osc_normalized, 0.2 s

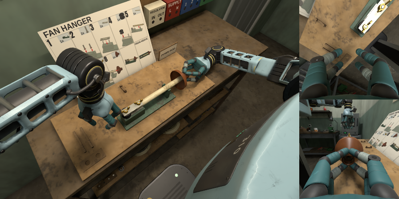R 409 -271 84, 2 100 0, 100 -2 0, 0, tips 20 -7 129, 19 7 129, -19 7 129, -19 -9 130. L 411 126 158, 0 0 -100, -81 -59 0, 30, tips 19 23 131, 19 -23 131, -19 -23 131, -19 23 131. Base. Camera 161 178 625, 39 -38 -84, -65 -76 5

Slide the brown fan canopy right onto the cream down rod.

[0.003, -0.013, 0.000, 0.000, 0.000, 0.000, 0.99, 0.001, -0.006, 0.007, 0.000, 0.006, 0.006, 0.000, 0.000, 0.000, 0.000, -0.007, 0.007, 0.000, 0.000, 0.000, 0.000, 0.000, 0.000, 0.46, 0.000, 0.000, 0.000, 0.000, 0.000, 0.000, 0.000, 0.000, 0.000, 0.000, 0.000, 0.000, 0.000, 0.000, 0.000]
